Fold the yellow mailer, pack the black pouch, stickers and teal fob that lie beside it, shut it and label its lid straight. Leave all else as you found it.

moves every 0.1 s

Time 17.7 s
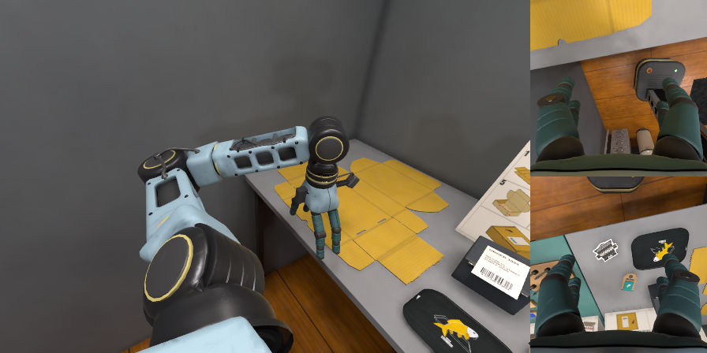C535 R598586268500600500466500594112t519434631i519566631m481566631r481434631e589540192 L526600345500600500534500406112t519566631i519434631m481434631r481566631e453566345 E570535

R499499499 L499499499
R499500499
L499500499
Re501498500 Le499495500
Re501495500 Le498491499
R500500498e502493499 Le498487499
Re502491499 Le497485498
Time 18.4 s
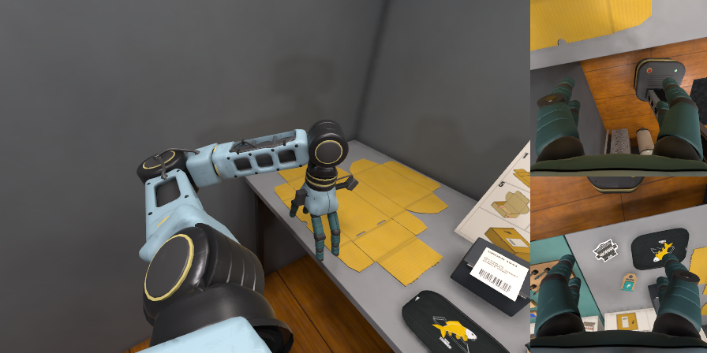C535 R597588268500600500466500594112t519434631i519566631m481566631r481434631e589541192 L526602345500600500534500406112t519566631i519434631m481434631r481566631e452566344 E570535

Re502490499 Le497483498
Re502488499 Le497481498
Re502487500 Le496478498
Re502487500 Le497476498
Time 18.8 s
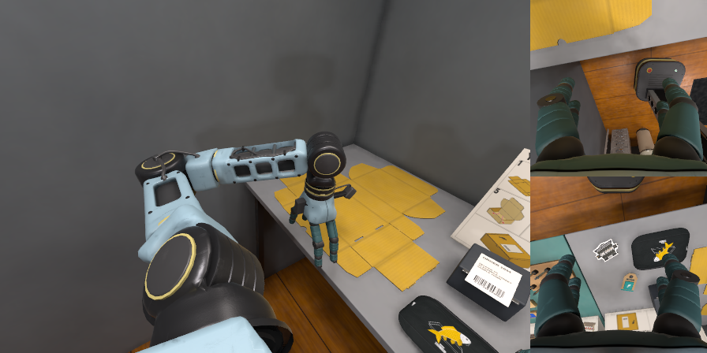C535 R598594268500600500466500594112t519434631i519566631m481566631r481434631e589544192 L526608345500600500534500406112t519566631i519434631m481434631r481566631e451566344 E570535

Re502486500 Le497475498
Re502486500 Le497474498
Re502484500 Le498472499
Re501485501 Le499471499
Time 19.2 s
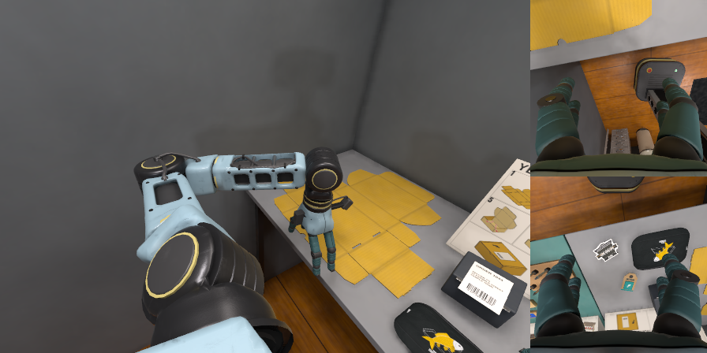C535 R598603268500600500466500594112t519434631i519566631m481566631r481434631e590548191 L526616345500600500534500406112t519566631i519434631m481434631r481566631e450567343 E570535

Re501484501 Le500470500
Re501485501 Le500470500
Re500484501 Le501468501
Re500484502 Le502468502
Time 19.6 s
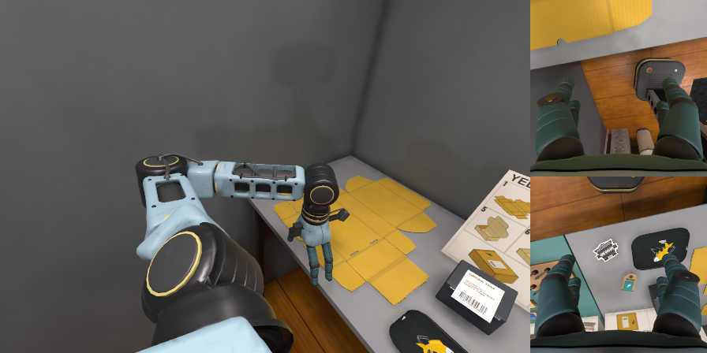C535 R598612268500600500466500594112t519434631i519566631m481566631r481434631e590552191 L526626345500600500534500406112t519566631i519434631m481434631r481566631e450567343 E570535

Re500485502 Le503470502
Re500485502 Le504470503
R499499499e499486502 Le505472503
Re499486502 Le506471503
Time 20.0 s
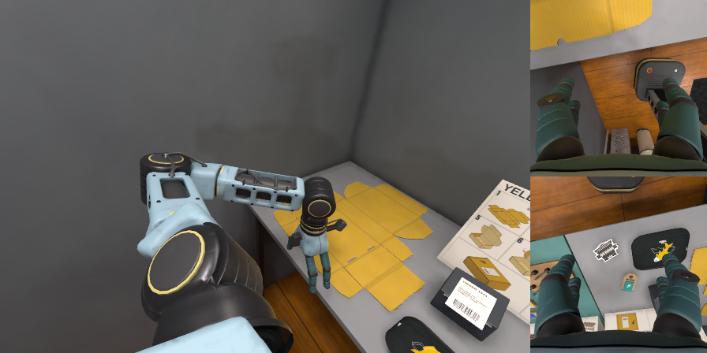C535 R598620268500600500466500594112t519434631i519566631m481566631r481434631e590556192 L526634345500600500534500406112t519566631i519434631m481434631r481566631e451566344 E570535

Re499488502 Le505475503
Le505479503
L499498498
Re500495501 Le503490502
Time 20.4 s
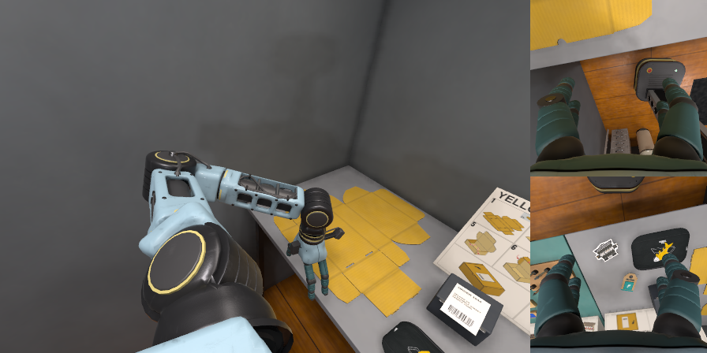C535 R597627268500600500466500594112t519434631i519566631m481566631r481434631e590559192 L526640344500600500534500406112t519566631i519434631m481434631r481566631e452565345 E570535

hold
hold
R499498498
hold
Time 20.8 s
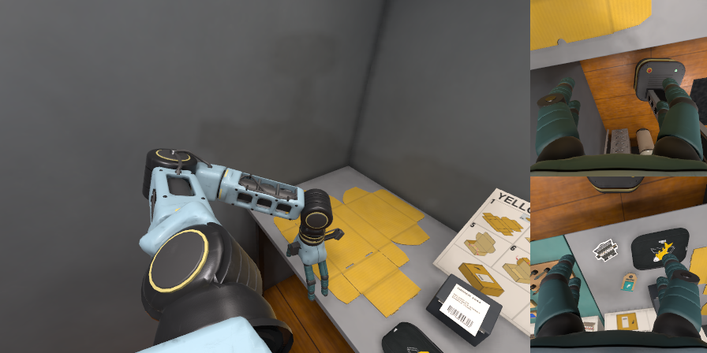C535 R597627268500600500466500594112t519434631i519566631m481566631r481434631e590559192 L526641344500600500534500406112t519566631i519434631m481434631r481566631e452565345 E570535

hold
L499499499
hold
B500501501
B504505508
B510512521
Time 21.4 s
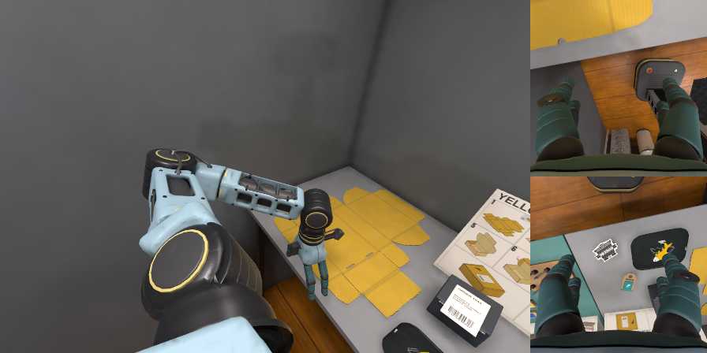C535 R597627268500600500466500594112t519434631i519566631m481566631r481434631e590558193 L526640345500600500534500406112t519566631i519434631m481434631r481566631e452565346 E570535

B518522536
B524531550
B529539562
B532545571
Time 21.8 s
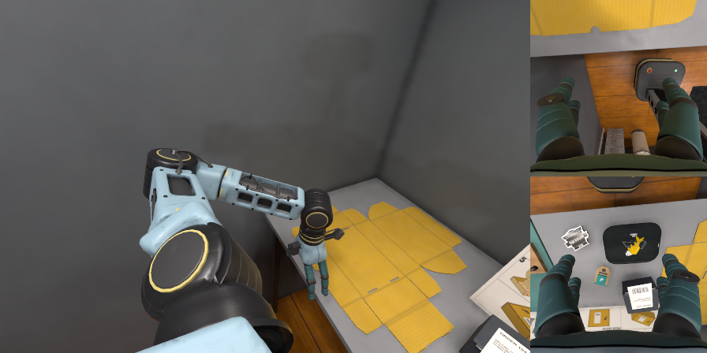C534 R598627268500600500466500594112t519434631i519566631m481566631r481434631e590559194 L526641345500600500534500406112t519566631i519434631m481434631r481566631e452565346 E570535

B535548576
B535548577
B534547575
B531544569
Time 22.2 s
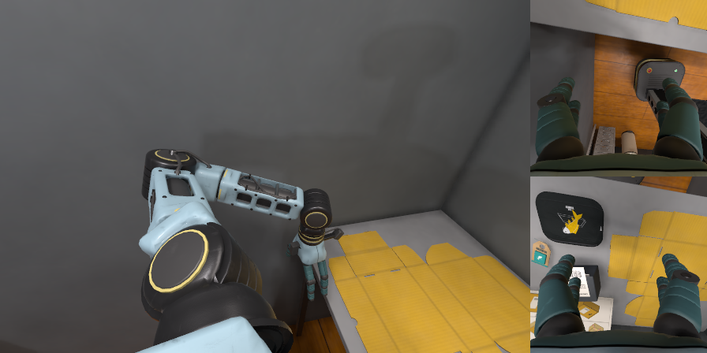C535 R597627267500600499466500594112t519434631i519566631m481566631r481434631e590558192 L526641344500600500534500406112t519566631i519434631m481434631r481566631e451565344 E570535

B528538560
B523530548
B517521535
B509511520
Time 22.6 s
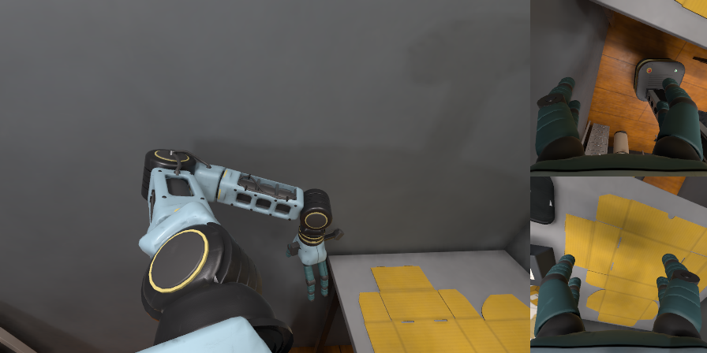C535 R597627266500600499466501594112t519434631i519566631m481566631r481434631e590558190 L526641343500600499534499406112t519566631i519434631m481434631r481566631e452565343 E570535

hold
R499499496
hold
hold
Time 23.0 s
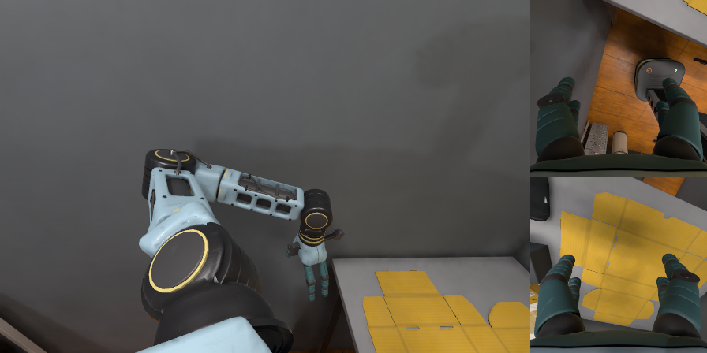C535 R598627267500600500466500594112t519434631i519566631m481566631r481434631e591558193 L526640344500600500534500406112t519566631i519434631m481434631r481566631e452565346 E570535

hold
hold
hold
hold
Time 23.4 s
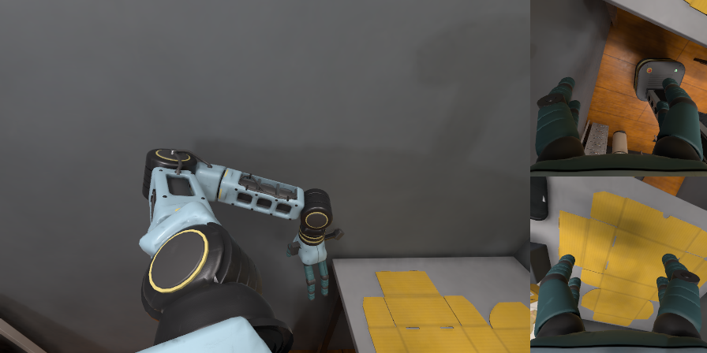C535 R597627267500600500466500594112t519434631i519566631m481566631r481434631e590558192 L526641344500600500534500406112t519566631i519434631m481434631r481566631e452565344 E570535

E498501
E484506
E457516
E423529
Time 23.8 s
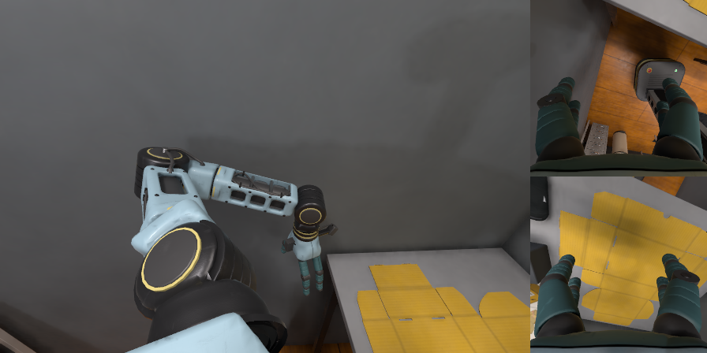C536 R595626273500600500461500592112t519434631i519566631m481566631r481434631e592558197 L520640346500600500539500408112t519566631i519434631m481434631r481566631e446564342 E567536

E389541
E364551
E350556
E350556
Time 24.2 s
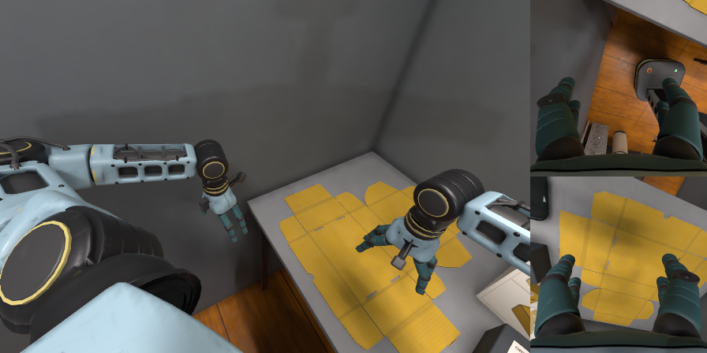C547 R562622315500600500422500562112t519434631i519566631m481566631r481434631e595554247 L461636343500600500578500438112t519566631i519434631m481434631r481566631e398560305 E539547

E363551
E388542
E423529
hold
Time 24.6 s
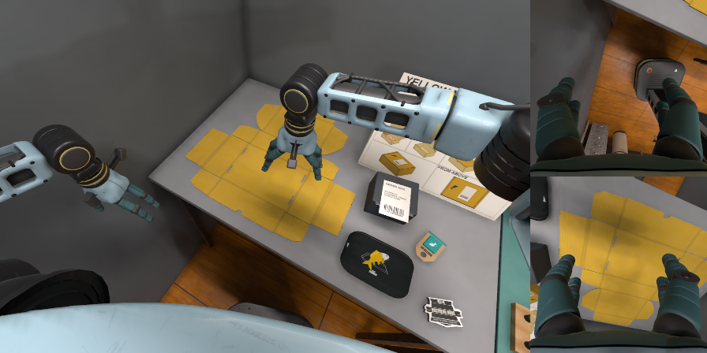C557 R513619338500600500401500516112t519434631i519566631m481566631r481434631e575551295 L411633313500600500599500484112t519566631i519434631m481434631r481566631e375557248 E509558

hold
hold
hold
hold
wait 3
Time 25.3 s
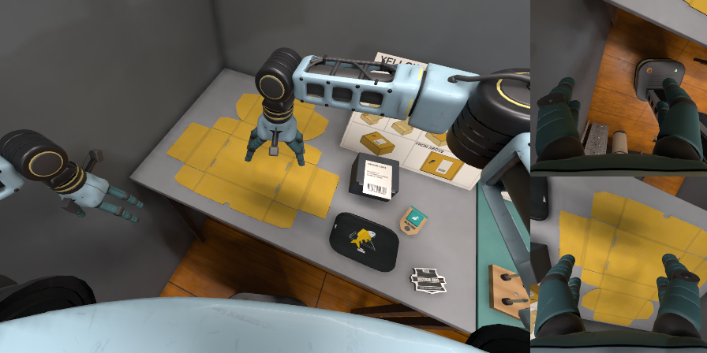C559 R506619339500600500400500509112t519434631i519566631m481566631r481434631e571550300 L406632308500600500600500490112t519566631i519434631m481434631r481566631e374557241 E506559

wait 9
Le502510499
Le503518494
Le505526491
Le508532491
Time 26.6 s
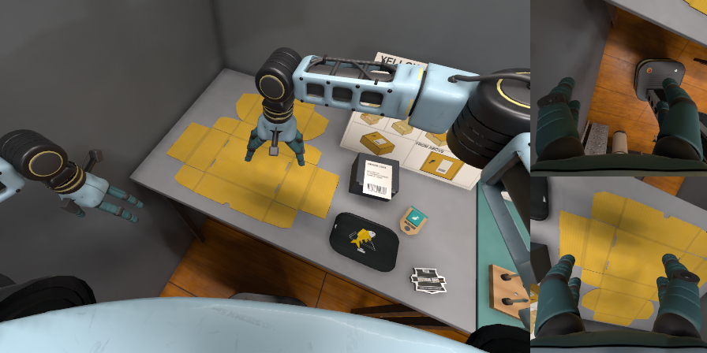C559 R506619339500600500400500509112t519434631i519566631m481566631r481434631e571550300 L406632307500600500600500490112t519566631i519434631m481434631r481566631e375561239 E506559

Le510535491
R501500498t500504500i500496500m500496500r500504500 L502500500500502500500e512537493
R501502492500501501500t500512500i500488500m500488500r500512500 L510500508502511500500e508524505
R501505484501502502500t500512500 L520501518505524501500
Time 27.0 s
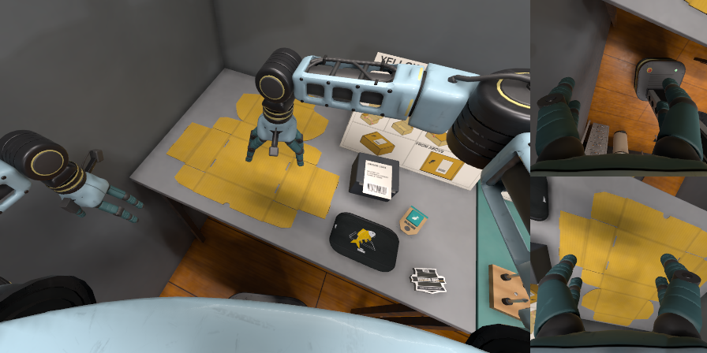C559 R506619339500600500400500510107t519439631i519562632m481562632r481438632e571550300 L406632308500600500599500488112t519566631i519434631m481434631r481566631e378571237 E506559

R502510473501504503500t500511500i500489500m500489500r500511500 L531502530508538501500
R503514463501505505500t500511500i500490500m500490500r500510500 L537503537510548501500e492470550
R504516456501506506500t500511496i500489498m500489498r500511498 L539503541510553501500e499488548
R504517452501507506500t500510492i500489494m500489494r500511494 L540502543511556502500e510518537
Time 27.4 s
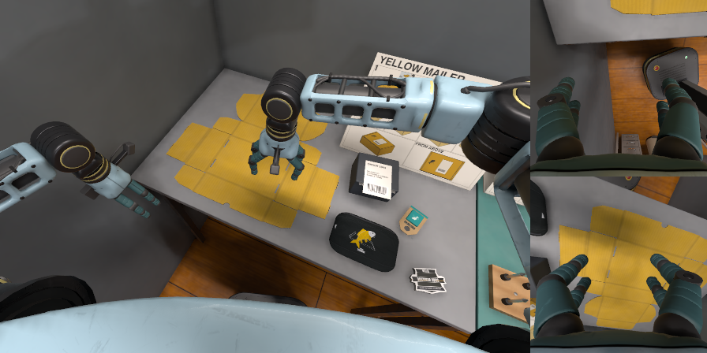C559 R506623329496600501401496514078t519454631i519548631m481548631r481452631e577552298 L416634318501600508585504447112t519566631i519434631m481434631r481566631e376566249 E506559

R504517450501507506500t500505494i500493495m500493495r500507495 L541502544512557502500e520541530
R503517449501508506500t500502498i500495498m500495498r500505498 L544503545512558502500
R503518450501507507500t500506500i500490499m500490499r500510499 L545505545513558504500
R503518450501507507500t500502500i500498500m500498500r500502500 L546507546514557507500
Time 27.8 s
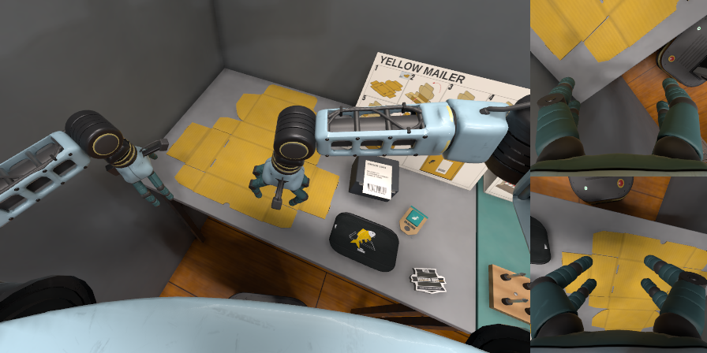C559 R507628315490599504403489522063t519461625i519539627m481539627r481461627e585555296 L428635332506598518541514410112t519566631i519434631m481434631r481566631e382578259 E506559

R504518450501507507500t500505499i500492499m500492499r500508499 L546509546515556509500
R504518449501507506500t500507498i500489498m500489498r500511498e515512491 L545510545516556511500
R504518449501507506500 L545510545516556512500
R503518449501507506500i500493498m500493498r500507498 L544510545517556512500
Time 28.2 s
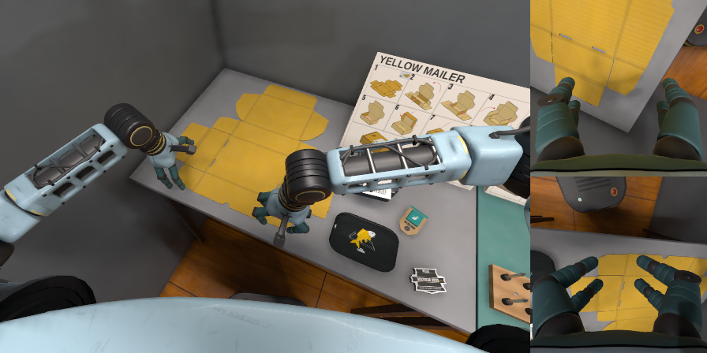C559 R508633300484598507406483529044t519468624i519529626m481529626r481471626e590559293 L441638347509596528482529406112t519566631i519434631m481434631r481566631e391586269 E506559

R502518450501507506500t500492500i500511498m500511498r500489498 L544511545517555513500
R503518450502507507500 L544512545517555514500
R502521451503507507500 L544514544518554516500
R500523453504506508500 L544516544519553518500
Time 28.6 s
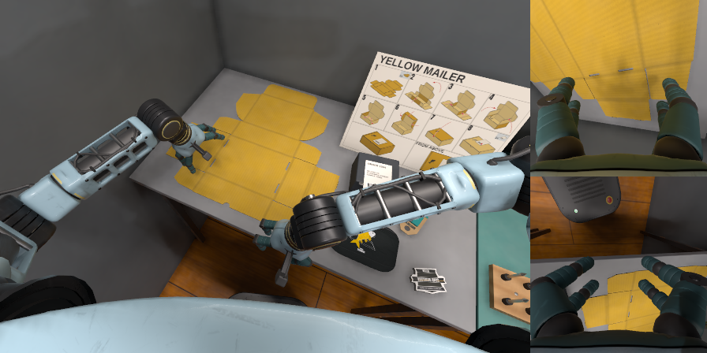C559 R508639285478597510410476535060t519461624i519538624m481538624r481462624e593565289 L454642361515592537430536438112t519566631i519434631m481434631r481566631e400589279 E506559

R494527459507505508500 L544518544520552520500
R489530466509503509500 L543519544521551521500
R487529474510501509500 L543519545521550522500
R488524482510500508500e493526489 L542519544521550522500
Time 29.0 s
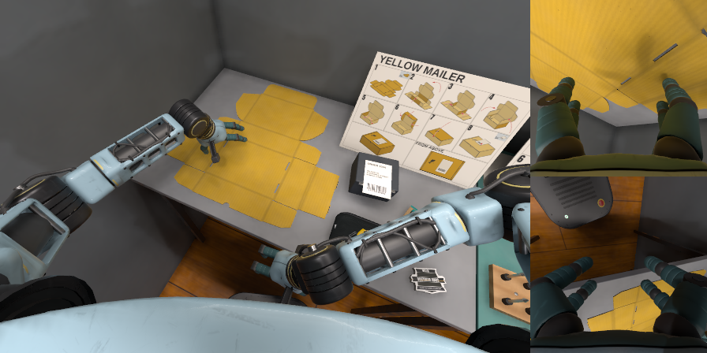C559 R506648274470594519414465537063t519460624i519540624m481540624r481460624e592577285 L467647375518587546404525491112t519566631i519434631m481434631r481566631e412590289 E506559

R492516488e495516493 L538517540520545520500
L533514534517539517500
L522509523512527512500
hold
